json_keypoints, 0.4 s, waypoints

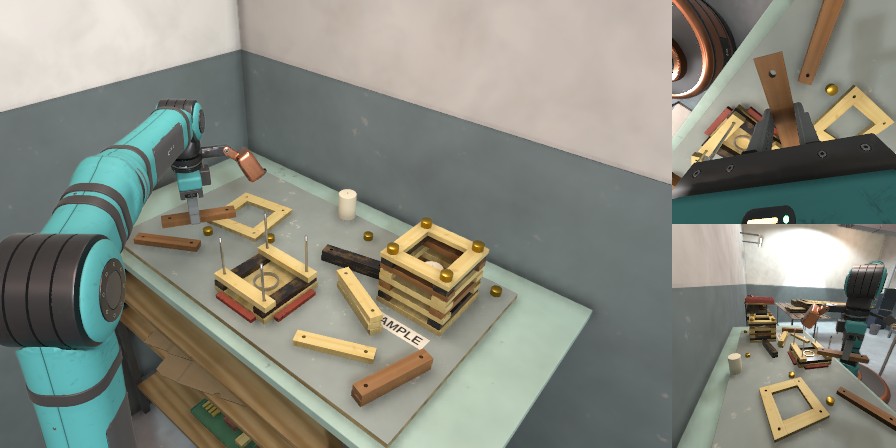R 488 472 143, 0 0 -100, 42 91 0, 28. Base. Camera 43 -439 789, 58 59 -57, 73 -69 2
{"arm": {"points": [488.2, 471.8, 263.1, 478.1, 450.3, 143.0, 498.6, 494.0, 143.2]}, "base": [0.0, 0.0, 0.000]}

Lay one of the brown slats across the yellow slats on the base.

{"arm": {"points": [523.8, 354.6, 312.0, 525.3, 333.8, 191.9, 522.1, 376.2, 192.0]}, "base": [-0.1, 0.0, 0.000]}
